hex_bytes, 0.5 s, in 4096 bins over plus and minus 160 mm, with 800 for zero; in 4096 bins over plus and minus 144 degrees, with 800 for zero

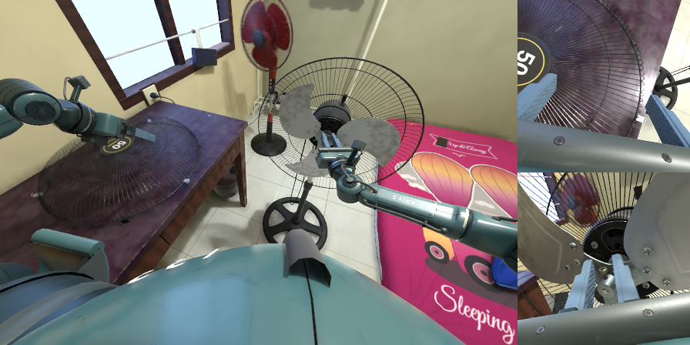R 235 365 478, -1 -2 100, 100 -1 1, 22. L -367 312 414, 15 79 59, 98 -4 -19, 110. Base. Head 11 49. Camera 1244, 0 75 66, 100 0 0

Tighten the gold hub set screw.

7FF7FD7FF8028037FFEBF80080080080080080000A800800800800800
